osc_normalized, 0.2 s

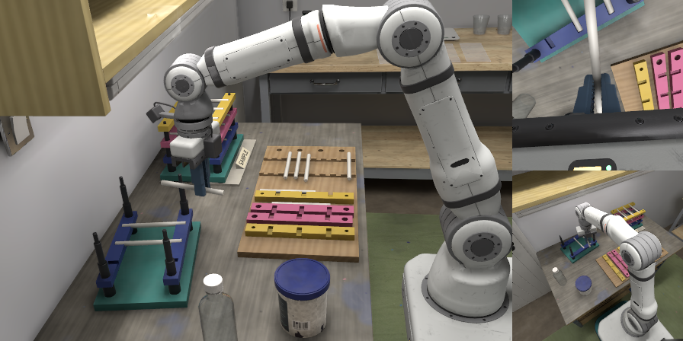R 575 5 184, 0 -1 -100, -25 -97 1, 8. Base. Camera 307 855 706, 16 -86 -49, -99 -15 -6

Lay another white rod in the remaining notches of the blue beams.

[0.151, 0.191, -0.100, -0.003, 0.000, 0.236, 1.00, 0.000, 0.000, 0.000]
